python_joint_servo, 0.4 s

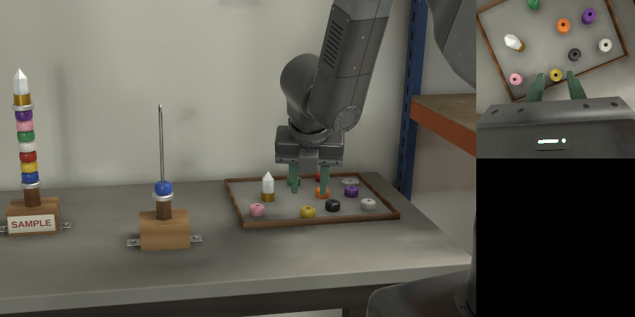R joints 2 57 101 -98 12 -55, 625 -61 69, 37 -23 -90, -52 -85 0, 39. Torso joints 527. Camera -311 465 465, 88 -37 -31, -38 -92 0
arm.servo_j([0.040, 1.003, 1.767, -1.716, 0.216, -0.960])
arm.gripper.move(0.039)
torso.move(0.527)

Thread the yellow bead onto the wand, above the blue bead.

arm.servo_j([0.061, 1.054, 1.739, -1.850, 0.214, -0.844])
